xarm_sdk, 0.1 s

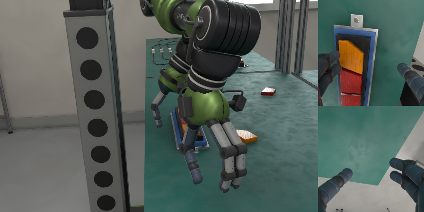R 145 -636 125, 6 -35 -93, 53 -78 33, 58, tips 0 -38 145, 12 37 147, -12 37 147. L 122 -243 65, 2 -2 -100, -100 -1 -2, 89, tips 0 51 146, 12 -56 148, -12 -55 148. Base. Camera 56 -1111 420, 2 94 -34, 100 -3 -5
right.set_servo_cartesian([145.2, -635.7, 125.3, 160.6, 7.8, 31.4])
right.set_gripper_position(391)
right.move_thumb(0.0, -38.0, 145.3)
right.move_index(11.5, 36.9, 146.5)
right.move_middle(-11.5, 37.3, 146.9)
left.set_servo_cartesian([122.0, -242.7, 65.0, -178.7, -0.9, -89.7])
left.set_gripper_position(599)
left.move_thumb(0.0, 50.7, 145.5)
left.move_index(11.5, -56.0, 148.2)
left.move_middle(-11.5, -54.6, 148.1)
base.move(0.0, 0.0, 0.0)

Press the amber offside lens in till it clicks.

right.set_servo_cartesian([146.3, -635.0, 126.1, 160.5, 7.9, 31.4])
right.set_gripper_position(396)
right.move_thumb(0.0, -37.7, 145.3)
right.move_index(11.5, 37.4, 147.0)
right.move_middle(-11.5, 37.4, 146.9)
left.set_servo_cartesian([147.0, -212.4, 90.0, -177.2, -13.5, -90.4])
left.set_gripper_position(617)
left.move_thumb(0.0, 52.5, 145.4)
left.move_index(11.5, -54.4, 146.7)
left.move_middle(-11.5, -53.7, 146.6)
base.move(0.1, -0.2, 0.0)
